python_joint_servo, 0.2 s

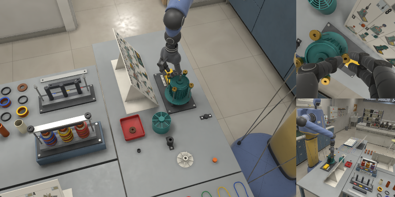R joints 104 54 -128 110 -62 -1 -162, 676 -393 202, 0 0 -100, 58 -81 0, 12, tips 0 -18 177, 15 17 178, -15 17 178. Torso joints 894. Base. Camera 1033 484 1357, -15 -54 -83, -96 27 0
arm.servo_j([1.816, 0.936, -2.235, 1.922, -1.090, -0.023, -2.830])
arm.gripper.move(0.012)
arm.move_thumb(0.000, -0.018, 0.177)
arm.move_index(0.015, 0.017, 0.178)
arm.move_middle(-0.015, 0.017, 0.178)
torso.move(0.894)
base.move(0.000, 0.000, 0.000)

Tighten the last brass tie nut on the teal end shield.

arm.servo_j([1.816, 0.936, -2.234, 1.921, -1.091, -0.021, -2.825])
arm.gripper.move(0.004)
arm.move_thumb(0.000, -0.015, 0.176)
arm.move_index(0.015, 0.012, 0.178)
arm.move_middle(-0.015, 0.012, 0.178)
